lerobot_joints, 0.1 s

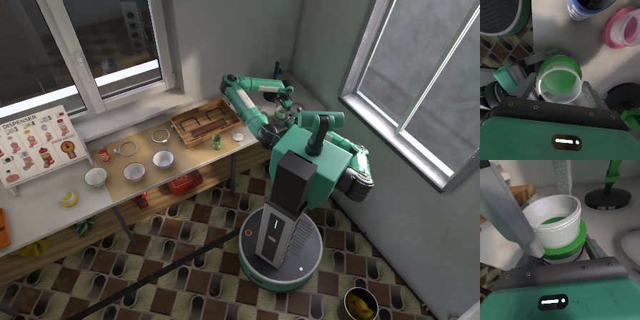R joints 62 -11 -91 66 -82 16 -38, 509 397 21, 2 94 -34, 100 -2 -1, 87. L joints 112 69 -123 113 -88 76 -166, 509 400 79, 0 0 -100, 46 89 0, 94. Torso joints 550. Base. Camera -938 -251 1618, 50 33 -80, 59 -81 3
{"right_j1.pos": 61.9, "right_j2.pos": -10.6, "right_j3.pos": -90.8, "right_j4.pos": 66.4, "right_j5.pos": -81.7, "right_j6.pos": 16.2, "right_j7.pos": -37.6, "right_grip.pos": 79, "left_j1.pos": 111.8, "left_j2.pos": 69.2, "left_j3.pos": -122.5, "left_j4.pos": 112.7, "left_j5.pos": -87.9, "left_j6.pos": 75.8, "left_j7.pos": -166.2, "left_grip.pos": 86, "t1.pos": 549.7, "forward.pos": 0.0, "left.pos": 0.0, "turn_left.pos": 0.0}

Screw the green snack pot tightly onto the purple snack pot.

{"right_j1.pos": 62.0, "right_j2.pos": -10.6, "right_j3.pos": -90.8, "right_j4.pos": 66.5, "right_j5.pos": -81.8, "right_j6.pos": 16.0, "right_j7.pos": -37.5, "right_grip.pos": 74, "left_j1.pos": 113.8, "left_j2.pos": 70.0, "left_j3.pos": -120.9, "left_j4.pos": 113.1, "left_j5.pos": -86.3, "left_j6.pos": 78.8, "left_j7.pos": -165.9, "left_grip.pos": 86, "t1.pos": 549.8, "forward.pos": -0.1, "left.pos": 0.1, "turn_left.pos": 0.0}
